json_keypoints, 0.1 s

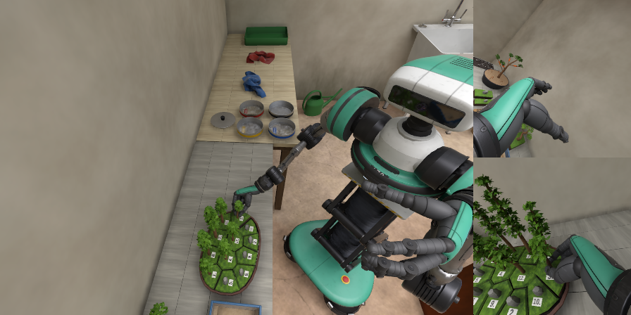R 515 -271 92, 64 41 -65, 54 -84 0, 0, tips 15 36 124, 17 56 125, 7 45 63, -10 43 56, -22 42 50. L 524 130 681, 61 -79 -2, -79 -60 -13, 96, tips 15 12 123, 21 -106 124, 4 -106 125, -13 -107 122, -28 -104 102. Base. Camera 763 171 1001, -34 -58 -74, -83 56 -5
{"right": {"points": [439.2, -320.3, 170.0, 510.0, -262.5, 91.6, 520.8, -279.3, 91.5], "thumb": [15.4, 36.5, 123.9], "index": [16.6, 56.4, 125.4], "middle": [6.7, 45.0, 63.1], "ring": [-10.1, 43.3, 55.7], "little": [-22.0, 41.9, 50.4]}, "left": {"points": [450.9, 225.3, 684.0, 478.5, 95.3, 673.5, 569.8, 165.2, 689.0], "thumb": [15.1, 12.0, 123.1], "index": [21.1, -105.6, 124.2], "middle": [4.0, -106.2, 125.3], "ring": [-12.6, -106.9, 121.5], "little": [-28.1, -104.4, 102.2]}, "base": [0.0, 0.0, 0.000]}

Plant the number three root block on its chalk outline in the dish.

{"right": {"points": [439.2, -319.9, 164.6, 510.0, -262.1, 86.1, 520.8, -278.9, 86.1], "thumb": [17.3, 48.5, 120.1], "index": [18.2, 45.0, 121.2], "ring": [-10.2, 43.5, 55.6], "little": [-21.3, 41.0, 50.9]}, "left": {"points": [450.7, 225.5, 684.0, 478.3, 95.5, 673.5, 569.5, 165.4, 689.0]}, "base": [0.0, 0.1, 0.000]}
